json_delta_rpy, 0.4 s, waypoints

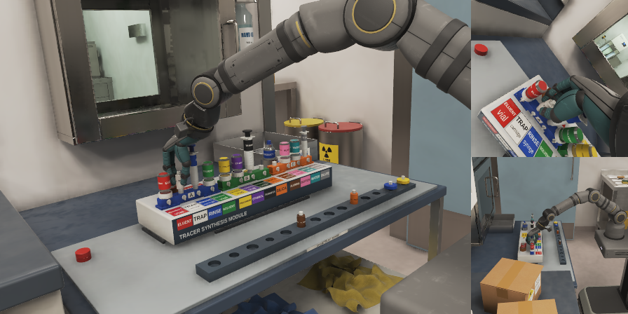R 652 166 897, 0 0 -100, 99 17 0, 10, tips 12 30 104, 20 51 105, 3 54 105. Base. Camera -69 567 1145, 77 -59 -25, -62 -78 -7

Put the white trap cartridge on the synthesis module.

{"arm": {"position": {"x": -3.3, "y": -0.2, "z": 23.4}, "rotation": {"roll": -0.1, "pitch": 0.0, "yaw": -0.9}, "grip": 0.35, "thumb": {"thumb_x": 0.0, "thumb_y": -10.0, "thumb_z": 1.0}, "index": {"index_x": -0.4, "index_y": 9.5, "index_z": 0.1}, "middle": {"middle_x": 2.0, "middle_y": 8.1, "middle_z": 0.1}}, "base": {"forward": -0.1, "left": 0.2, "turn_left": 0.0}}
